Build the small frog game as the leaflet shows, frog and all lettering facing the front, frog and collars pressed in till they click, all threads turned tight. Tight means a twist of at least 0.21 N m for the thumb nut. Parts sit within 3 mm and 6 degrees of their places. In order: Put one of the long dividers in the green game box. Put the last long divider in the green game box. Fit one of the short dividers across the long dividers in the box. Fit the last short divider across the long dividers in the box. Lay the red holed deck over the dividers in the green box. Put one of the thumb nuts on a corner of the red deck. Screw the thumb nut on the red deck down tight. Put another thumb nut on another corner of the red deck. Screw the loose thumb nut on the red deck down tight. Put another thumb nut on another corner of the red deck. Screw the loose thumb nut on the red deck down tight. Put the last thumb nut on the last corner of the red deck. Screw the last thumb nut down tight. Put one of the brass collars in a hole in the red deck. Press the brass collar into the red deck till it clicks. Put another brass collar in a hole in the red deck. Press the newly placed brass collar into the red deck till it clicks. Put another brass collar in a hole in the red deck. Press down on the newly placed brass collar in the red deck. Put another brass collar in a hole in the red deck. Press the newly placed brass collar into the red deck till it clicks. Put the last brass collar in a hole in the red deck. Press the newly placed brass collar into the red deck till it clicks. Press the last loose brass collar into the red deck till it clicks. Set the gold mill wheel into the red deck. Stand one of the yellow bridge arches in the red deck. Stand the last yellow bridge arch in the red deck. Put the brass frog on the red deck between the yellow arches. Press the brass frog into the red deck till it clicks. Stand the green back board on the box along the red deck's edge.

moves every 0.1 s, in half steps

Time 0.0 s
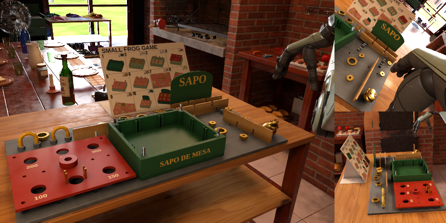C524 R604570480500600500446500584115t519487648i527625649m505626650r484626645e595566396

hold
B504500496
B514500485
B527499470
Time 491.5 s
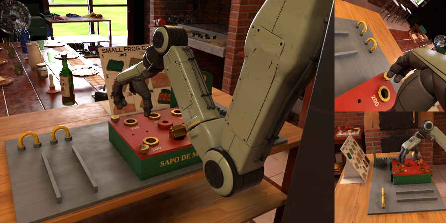C524 R475590459504598519414494551078t519508648i531604650m508605650r486548580e536588379

R432512513508466501500
R429512515508466499500
R431514515508464499500
R431514515508464499500
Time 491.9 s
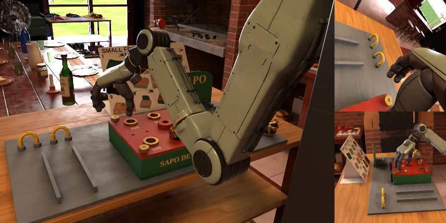C524 R459593463500597525404493526078t519508648i531604650m508605650r486548580e531586385

R431512515508466499500
R431512515506466499500
R431512515506466501500
R431512515508466501500
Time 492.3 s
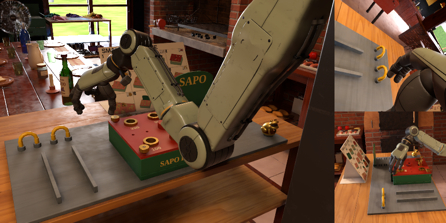C524 R444596466494595529400494500078t519508648i531604650m508605650r486548580e523582393

R431514515508466499500
R431514515508466499500
R431512515508466499500
R431512515508466499500
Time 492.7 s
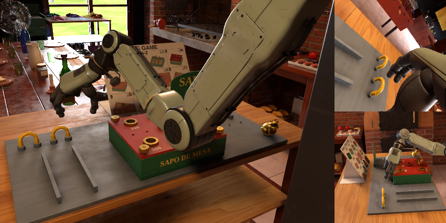C524 R430598470489594532403497477078t519508648i531604650m508605650r486548580e515576401

R433512516506466499500
R439512516506466499500
R446514513508468501500
R461534509506480501500
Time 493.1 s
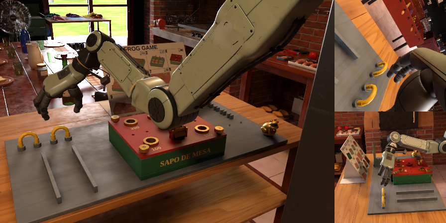C524 R415602473481592534413500451078t519508648i531604650m508605650r486548580e505567409

R479550505502492500500
R494548503
R500536502
R502520500
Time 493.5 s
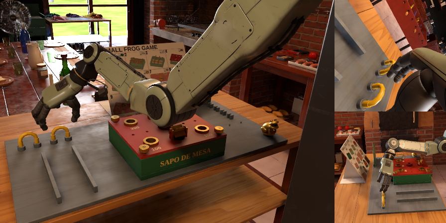C524 R413611474481592534414500449078t519508648i531604650m508605650r486548580e504566410

hold
hold
R500500500
R500504500t500504500i500497500m500498500
R502516500t500508500i500494500m500495500
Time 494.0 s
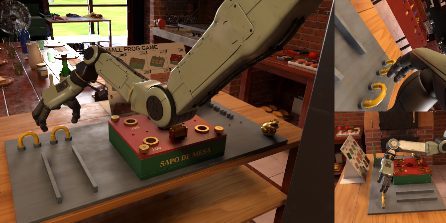C524 R413612473481592534414500450077t519509648i531604650m508604650r486548580e504566409

R502528500
R502532502t500506500i500495500m500495500
R502530500t500504500i500495500m500495500
R500522500t500504500i500495500m500495500
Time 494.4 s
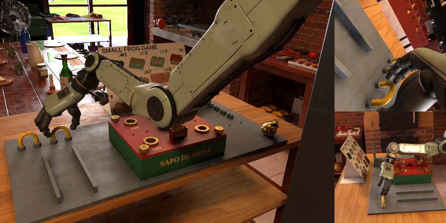C524 R413618474481592534414500450061t520517648i531597650m508598650r486548580e504566409

R500514500t500503500i500495500m500495500
R500506500t500504500i500501500m500495500
Rt500498500i500501500m500495500
Rm500495500
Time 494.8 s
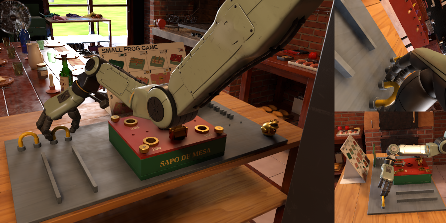C524 R413620474481592534414500450056t519519648i531595650m508592650r486548580e505567409

Rt500502500i500498500m500499499
Rt501508500i500496500m500499499r500501497
Rt501512499i499494500m500497499r500500496
Rt501510499
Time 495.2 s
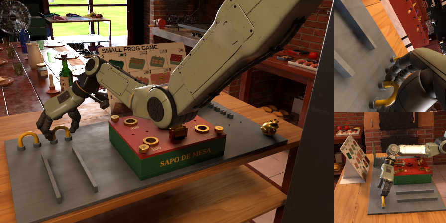C524 R413620474481592534414500450053t520520648i531594650m508590649r486549578e505567409

Rt500509499i499493499m500495499r500500497
R500498500t500509499r500500497
R500480500r500500497
R500458500r500501497
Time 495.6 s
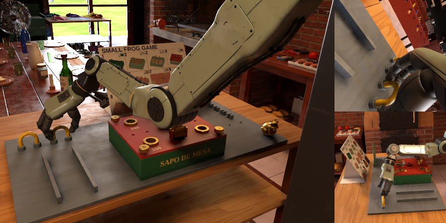C524 R413619474481592534414500449051t519521648i531594650m508588649r486548573e505567409

R502434500t501510499m500498500r500501497
R508420497
R537428493498502500500r500501497
R569448485
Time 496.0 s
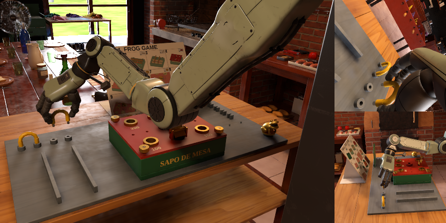C524 R417603473481592534413500450051t519521649i531594650m507588649r486550570e506568409

R589468479496500499500
R600480477i499492499r500502498
R600486475496500498500
R600488475494500497500
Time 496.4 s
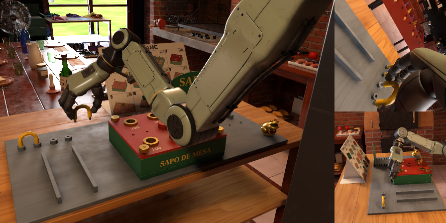C524 R435598468480592532413499450051t519521649i531594650m507588649r486552567e518576403

R600488477
R600488477496500498500
R600486475494500497500
R600486475
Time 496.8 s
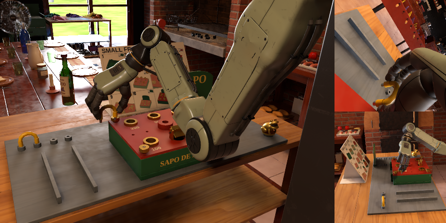C524 R460594462481594530413498450051t519521649i531593650m507588650r486552567e529581397

R600486477496500498500
R594490478494498497500
R575510481
R550530488
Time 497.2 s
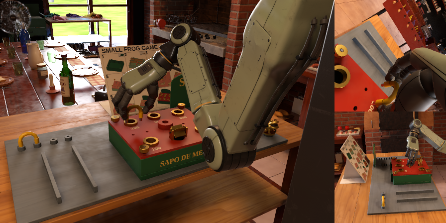C524 R479593457481594527414497450050t519521649i531593650m507588650r486552567e537585392

R525536493
R508532497
R500520500
hold
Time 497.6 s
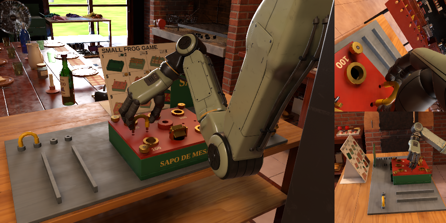C524 R483600456481595527414497450050t519521649i531593650m507588650r486552567e539586389

hold
hold
R504500499504500501500
R506502499506500501500
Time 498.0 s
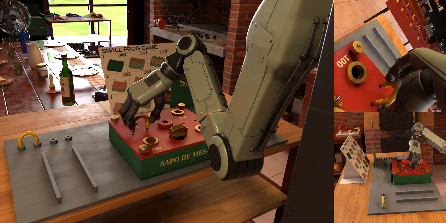C524 R483600456481594528414498449050t519521649i531593650m507588650r486552567e539586388

R504504499
hold
R500502500
R498504502
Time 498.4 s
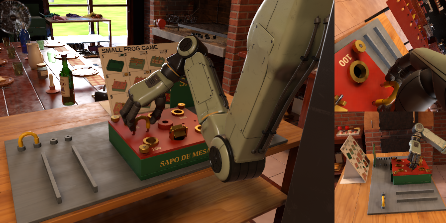C524 R483600456481594529414498450050t519521649i531593650m507588650r486552567e540587387

hold
R498502500
R498500500
R498502500
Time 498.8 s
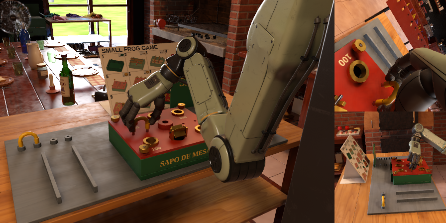C524 R483601456481594529414498449050t519521649i531593650m507588650r486552567e540587387

R500502500
R504502501
R502502500
R500504500t500510498i498492499m501496499
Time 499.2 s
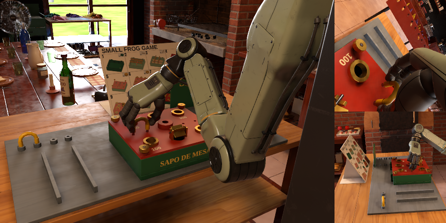C524 R483602456481594529414498450050t519522649i531593650m507588650r486552567e540587387

hold
hold
hold
R502506500502498502500
R502510500501496504500
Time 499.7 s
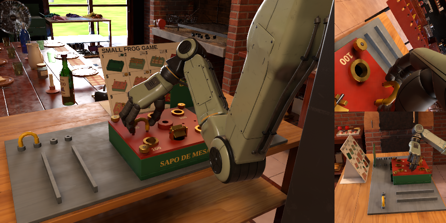C524 R483603456480593530414498449050t519522648i531593650m507588650r486552567e540587386

R500510500
R500508500
hold
hold
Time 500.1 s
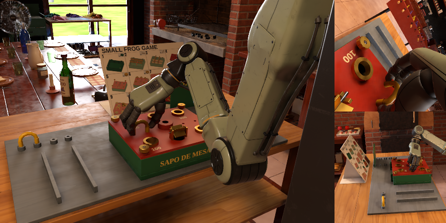C524 R483604456479593529415497448050t519522648i531593650m507588650r486552567e540587385

Rt500507500i499494500m501497500
R500498500t500502500i500498500m500499500
R500496500t500500499i500501500m500501500
Rt500500499
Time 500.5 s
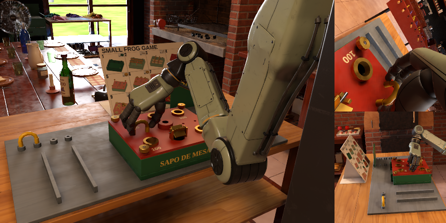C524 R483604456479593529415497448052t519521648i532595650m507589650r486552567e540587385

Rt500499500i499501500m500501500
R500498500i499501500m500502500
Rt500497501i500503500m500504500
Rt500494501i500507500m500510500r500498504
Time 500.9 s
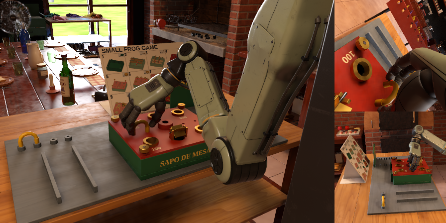C524 R483604456479593529415497448056t519519648i531596650m507591650r486552567e540587386

Rt500499500i500501500m501504500r500498506
R500484500t501498500i500502500m501504500r500499506
R500462500t501495500i500504500m501504500r500499507
R500446500t501491500i500508500m500508500r500499506
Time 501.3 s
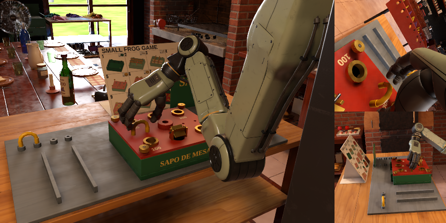C524 R483598456479593529415497448069t519513649i531602650m508600650r486550576e540587387

R500436502t500493500i500505500r500498505
R482434502500500500500i500501500
R455436502
R427464503500500500500
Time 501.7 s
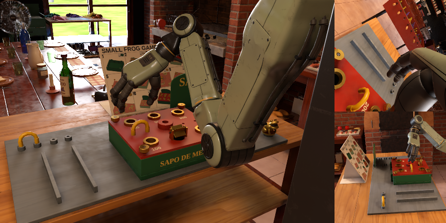C524 R476584457479593530415497448078t519508649i531605650m508604650r486548579e536584395

R404500506502500500500
R395520505
R395524505
R397524503502502502500
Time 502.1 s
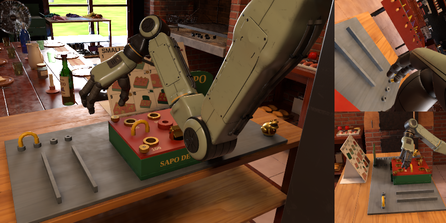C524 R453588458480593530414498448078t519508649i531605650m508604650r486548579e526581398

R397522505504502502500
R395522505
R395522505504500502500
R395524505
